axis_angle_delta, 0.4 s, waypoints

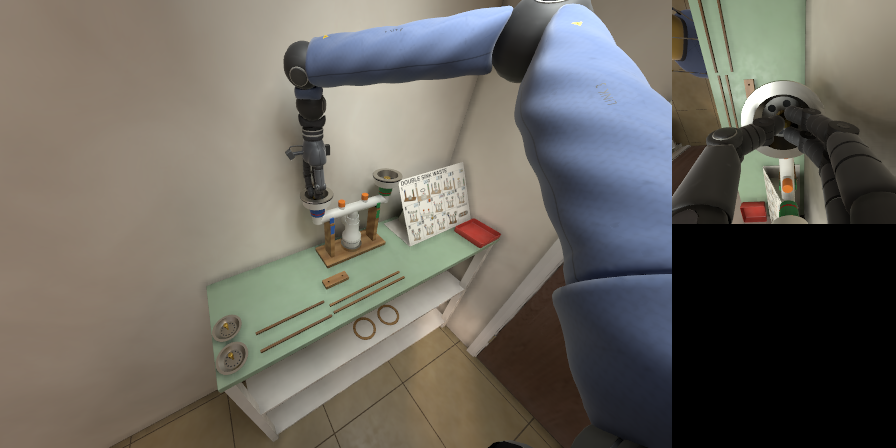R 807 -37 333, 1 1 -100, 97 25 1, 0, tips 0 -11 176, 15 10 178, -15 10 178. Base. Head -8 38. Camera 143 -16 715, 78 -10 -62, -13 -99 0

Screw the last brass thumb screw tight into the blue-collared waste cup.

position: -0.1 0.0 0.1; rotation: -0.03 0.03 1.00 6.2; gripper: 1.5; thumb: 0.0 -0.9 0.1; index: 0.0 0.9 0.0; middle: 0.0 0.7 0.0
base: 0.0 0.0 0.0
head: 0.1 0.0
